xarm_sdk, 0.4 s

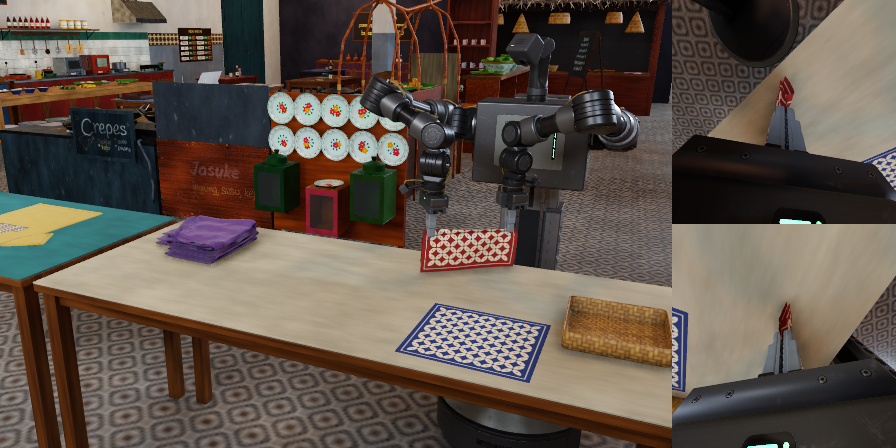R 473 -217 133, -2 -2 -100, -82 -57 3, 2. L 328 -12 133, -3 -1 -100, 82 57 -3, 2. Base. Camera 2173 257 689, -87 -40 -29, -42 91 0
right.set_servo_cartesian([472.6, -216.7, 133.0, 178.4, -0.1, -55.5])
right.set_gripper_position(14)
left.set_servo_cartesian([328.2, -12.5, 133.0, -178.3, -0.1, 124.9])
left.set_gripper_position(13)
base.move(0.0, 0.0, 0.0)

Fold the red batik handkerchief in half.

right.set_servo_cartesian([503.8, -194.5, 107.1, 175.2, -0.1, -55.0])
right.set_gripper_position(0)
left.set_servo_cartesian([359.6, 10.4, 106.7, -175.1, -0.2, 125.1])
left.set_gripper_position(0)
base.move(-0.2, 0.0, 0.0)
